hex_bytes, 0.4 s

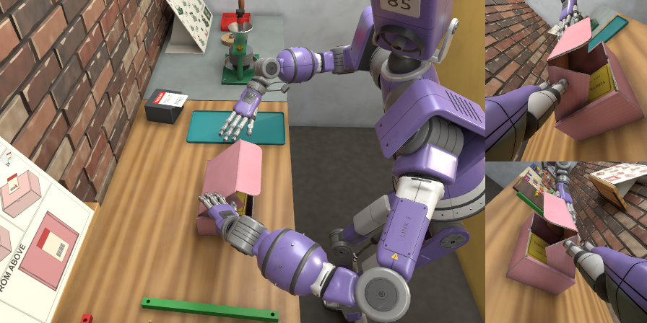R -14 853 1044, -27 96 -12, -42 -22 -88, 30, tips 56 104 74, 28 144 94, 5 153 102, -17 145 98. L -71 879 661, -29 94 15, 29 24 -93, 31, tips 55 -104 74, 27 -145 94, 4 -153 102, -18 -145 97. Base. Camera 1752, -1 69 73, 100 1 0

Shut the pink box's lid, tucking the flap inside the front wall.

C0E71D4F98779F27FFB2E7ED8058007FC7F4812800800800800800800800800800800800800B7E8007FB8077FF80680F800800800800800800800800800
